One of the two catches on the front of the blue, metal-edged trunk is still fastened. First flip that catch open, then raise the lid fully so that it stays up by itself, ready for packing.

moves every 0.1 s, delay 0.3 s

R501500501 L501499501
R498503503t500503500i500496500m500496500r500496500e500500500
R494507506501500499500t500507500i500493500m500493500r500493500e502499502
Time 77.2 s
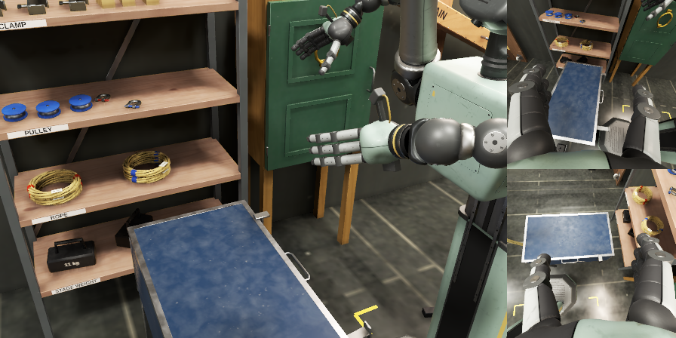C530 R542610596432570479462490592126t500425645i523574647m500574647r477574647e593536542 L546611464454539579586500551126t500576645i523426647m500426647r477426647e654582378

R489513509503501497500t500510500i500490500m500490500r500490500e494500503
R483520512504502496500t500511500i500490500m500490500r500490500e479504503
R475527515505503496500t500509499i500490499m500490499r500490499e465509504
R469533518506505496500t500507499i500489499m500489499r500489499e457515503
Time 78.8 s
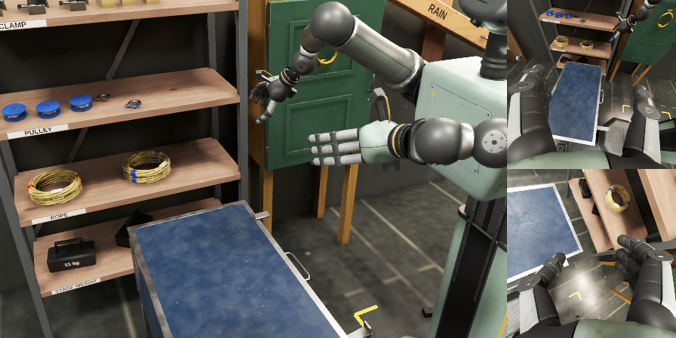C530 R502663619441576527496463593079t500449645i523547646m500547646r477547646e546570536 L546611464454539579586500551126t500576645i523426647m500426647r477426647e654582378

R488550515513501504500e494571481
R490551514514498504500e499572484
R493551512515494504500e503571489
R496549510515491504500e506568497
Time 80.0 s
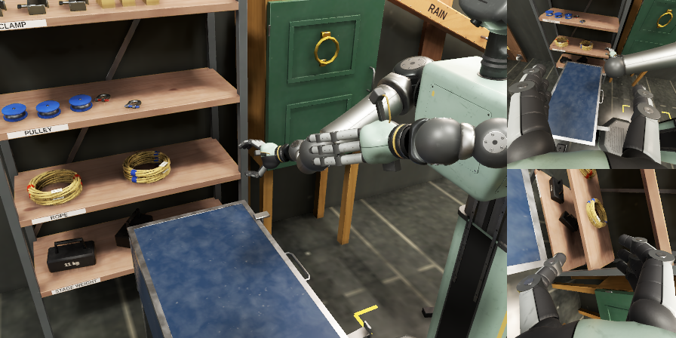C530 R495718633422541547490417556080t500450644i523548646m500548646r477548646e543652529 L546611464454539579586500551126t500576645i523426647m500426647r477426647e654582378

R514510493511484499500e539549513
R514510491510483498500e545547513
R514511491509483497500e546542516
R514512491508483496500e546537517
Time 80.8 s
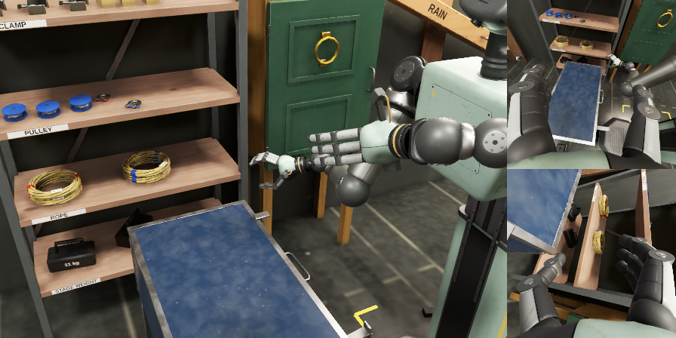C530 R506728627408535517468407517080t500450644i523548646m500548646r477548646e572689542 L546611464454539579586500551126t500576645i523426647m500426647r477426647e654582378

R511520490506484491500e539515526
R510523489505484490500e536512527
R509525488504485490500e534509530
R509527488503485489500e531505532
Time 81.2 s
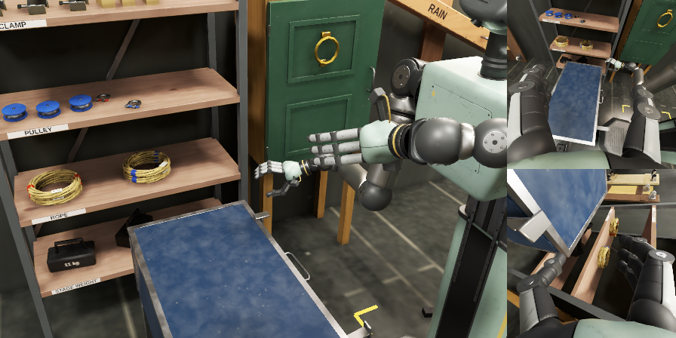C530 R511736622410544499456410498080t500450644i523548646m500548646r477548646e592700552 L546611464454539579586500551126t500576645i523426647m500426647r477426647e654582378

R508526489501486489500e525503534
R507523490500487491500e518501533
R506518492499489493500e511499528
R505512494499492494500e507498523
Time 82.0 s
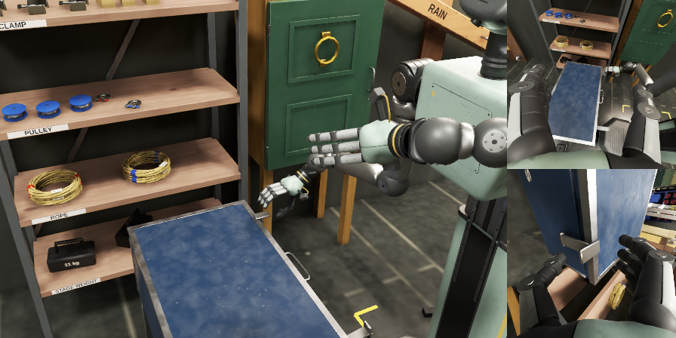C530 R517755613431566472439425474080t500450644i523548646m500548646r477548646e613703577 L546611464454539579586500551126t500576645i523426647m500426647r477426647e654582378

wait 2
R501500500
hold
R498502499
R493505498e499500504
R488511497e499499508
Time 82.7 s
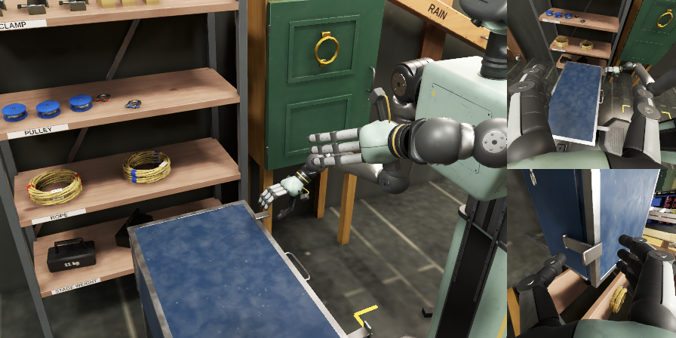C530 R518756613432567470439425473080t500450644i523548646m500548646r477548646e614703580 L546611464454539579586500551126t500576645i523426647m500426647r477426647e654582378

R485517497e495499507
R485521497
R487523497
R491521498
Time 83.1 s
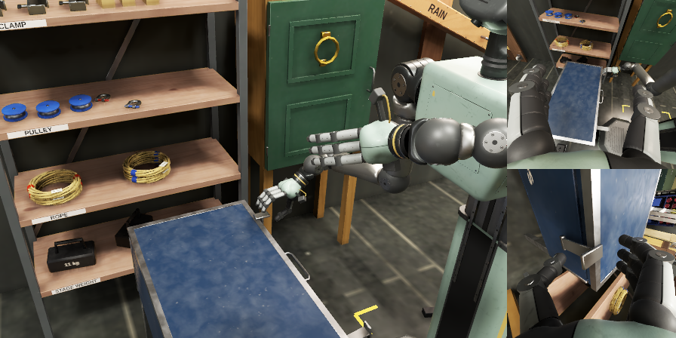C530 R515759612432567470439425473080t500450644i523548646m500548646r477548646e614703582 L546611464454539579586500551126t500576645i523426647m500426647r477426647e654582378

R494517499
R498513499
R500509499
R503506500
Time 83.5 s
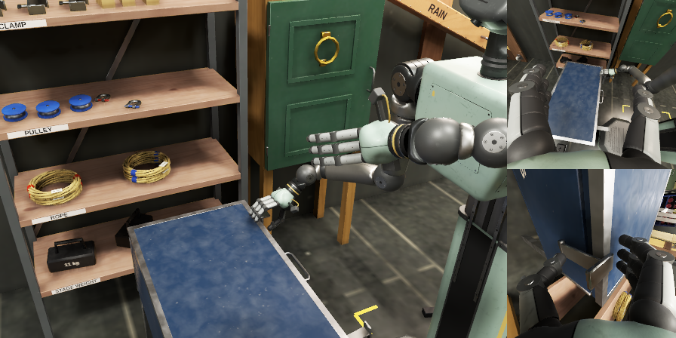C530 R509769611432567470439425473080t500450644i523548646m500548646r477548646e610702583 L546611464454539579586500551126t500576645i523426647m500426647r477426647e654582378

R506505502
R509505503i500496501m500497501r500497501
R512505504m500495501r500495501
R516504506i500492501m500492501r500493501
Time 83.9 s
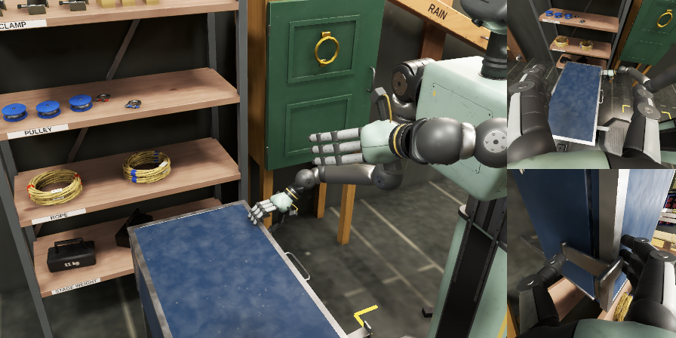C530 R509772611431566470440425473083t500450644i523551646m500551646r477551646e609702584 L547611464454539579586500551126t500576645i523426647m500426647r477426647e654582378

R520504508i500490500m500490500r500490500
R526504510i500488500m500487500r500488500e511500502
R529504512i500486500m500486500r500487500e512500503
R531507513i500486500m500486500r500487500e514499505
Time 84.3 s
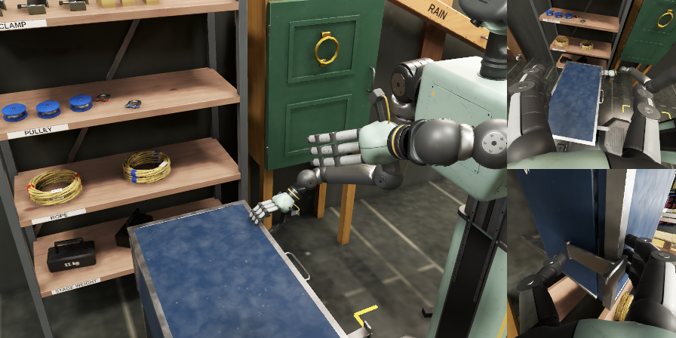C530 R511773612431566470440425473088t500451644i523555646m500556646r477555647e611702585 L546611464454539579586499551126t500576645i523426647m500426647r477426647e654582378

R527508512i500496500m500490500r500491500e512498506
R525510510i500503500m500495500r500497500
R524514510i500505500m500498500r500504500
R521518509i500504500m500500501r500506500 L501500500
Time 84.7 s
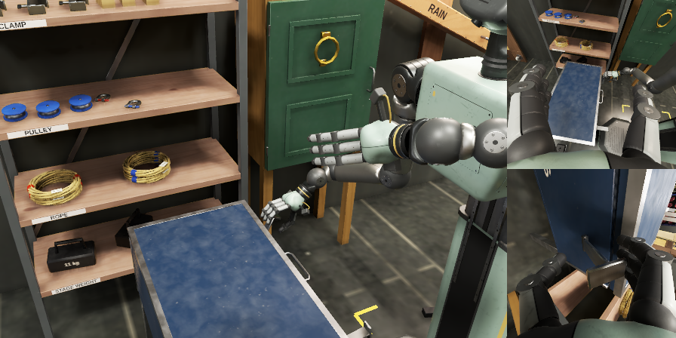C530 R522774616432567470439425473077t500450644i523544646m500545646r477545646e616702586 L546611465454539579586500550126t500576645i523426647m500426647r477426647e654582378

R516523508i500503500m500502500
R511524505m500503500
R507522503m500503500r500502500
R503518502m500503500
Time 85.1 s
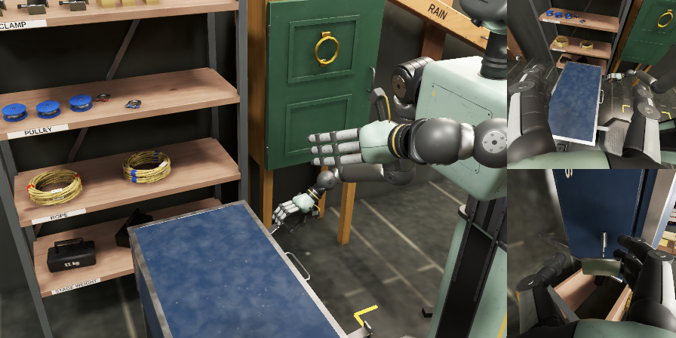C530 R531780621432567470439426473075t500450644i523547646m500542646r477545646e620701590 L546611464454539579586500551126t500576645i523426647m500426647r477426647e654582378

R501515501
R501512501m500502500
R501508500
R501504500
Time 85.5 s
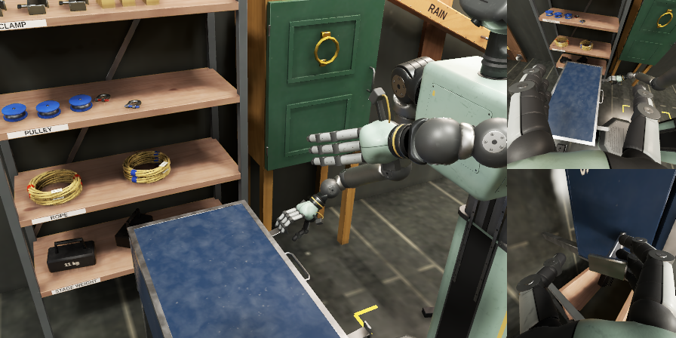C530 R534790622432567470439425473079t500450644i523548646m500546647r477548646e618699595 L546611465454539579586500551126t500576645i523426647m500426647r477426647e654582378

hold
Rm500497501r500497500
hold
Rt500501501i500499500m500498501r500498501
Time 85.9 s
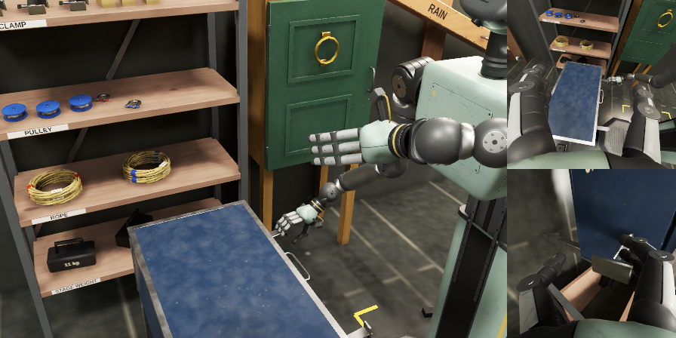C530 R535793622432566470440425473083t500450644i523548646m500551646r477550646e615699598 L546611464454539579586500551126t500576645i523426647m500426647r477426647e654582378

R502500496t500504501i500496501m500499501r500499501
R504496490t500507500i500492500m500499500
R507493481t500510500i500490500m500499500r500499500
R511491473i500488500m500501500e519508466
R514491465498497500500t500506500i500488500m500501500e518506468
R517491459495494500500t500506500i500488500r500501500e515503478
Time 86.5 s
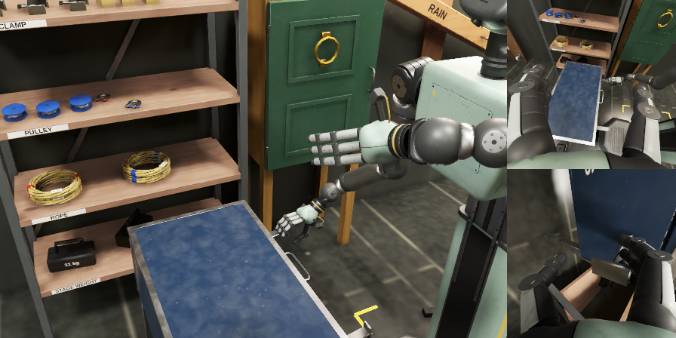C530 R535793620432567470439426473080t500453645i523545647m500551647r477550647e617699595 L546611465454539579586500551126t500576645i523426647m500426647r477426647e654582378

R516487458492491500500t500508500i500488500e512500488
R514482459490489501500t500510500i500488500e512498499
R512477461489487501500t500512500i500493500e515495511
R510473463489487500500t500512500i500495500e517493519
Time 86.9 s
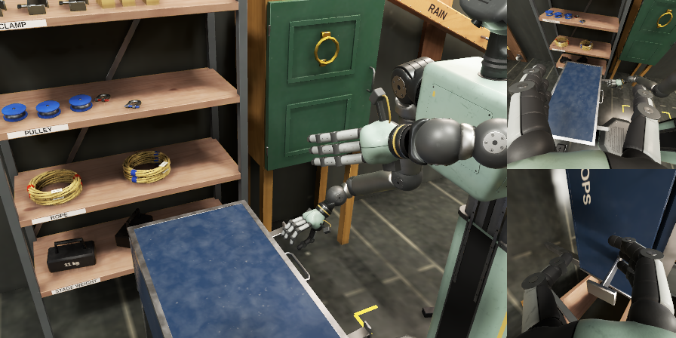C530 R541789606434566465440425473072t500461645i523531647m500551647r477549647e625702582 L546611464454539579586500551126t500576645i523426647m500426647r477426647e654582378

R508471464489487500500t500512500i500496500e515492522
R507471463489486500500t500506498i500495499m500494500r500494500e512492524
R505473461489487500500t500501500i500498500m500498500r500498500e507492525
R503476460489487500500t500502500m500496500r500496500e501492524
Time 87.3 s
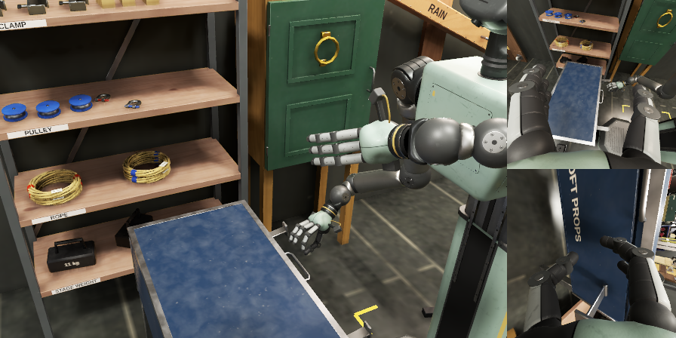C530 R546780588441559445445421474061t500472645i523521647m500551647r477550647e632700585 L546611464454539579586500551126t500576645i523426647m500426647r477426647e654582378

R501482463490488501500t500502501m500495500r500494500e495493523
R498488469492491501500m500491500r500491500e491495521
R497494476494493500500t500502500m500489500r500489500e490496517
R497497482495495500500m500488500r500488500e489497514
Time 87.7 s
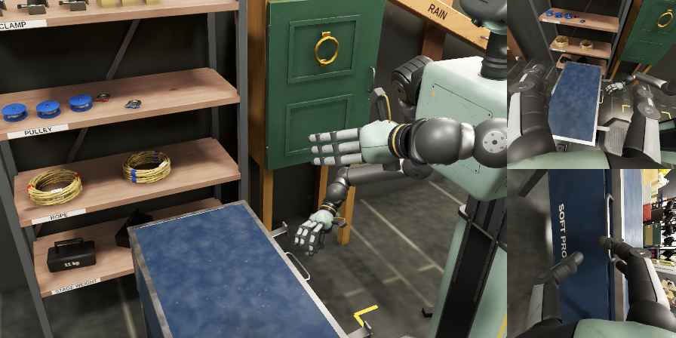C530 R548768571454549426449417476053t500478645i523518647m500548647r477547647e636697594 L546611464454539579586500551126t500576645i523426647m500426647r477426647e654582378

R498499490497497500500m500488500r500488500e492498510
R500499497m500488500r500488500
Rm500488500r500488500
Rm500488500r500489500
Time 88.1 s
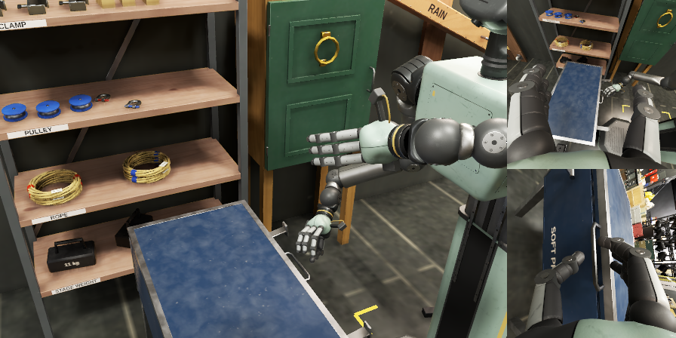C530 R547765560462542418452415478042t500480645i523518647m500539647r477538647e632695602 L546611464454539579586500551126t500576645i523426647m500426647r477426647e654582378

Rt500509497i500495499m500497499r500497499
Rt500518493i500490497m500494498r500494498
Rt500499500i500490499m500499500r500499500
Rt500494502i500485494m500500501r500500501
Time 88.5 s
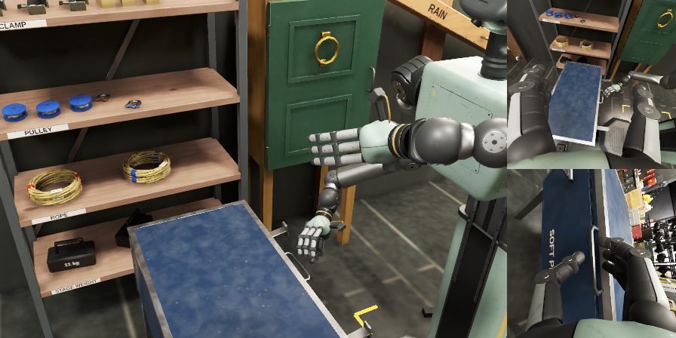C530 R547764558463541416453415479026t500480645i523518647m500524647r477522647e631694603 L546611464454539579586500551126t500576645i523426647m500426647r477426647e654582378

Ri500485493
hold
Ri500492495
Ri500496497
